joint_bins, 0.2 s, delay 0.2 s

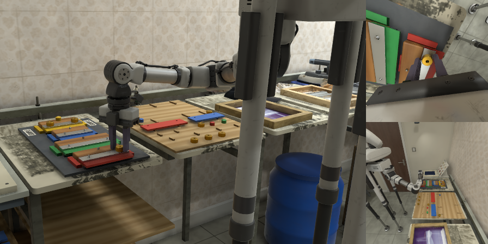R joints 27 71 -91 121 73 -99 150, 576 233 48, 0 0 -100, -85 -53 0, 33. Torso joints 667. Base. Camera -467 753 478, 78 -56 -29, -58 -82 3

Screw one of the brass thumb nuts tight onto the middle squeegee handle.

127 136 123 128 132 136 46 76 128 128 128 128
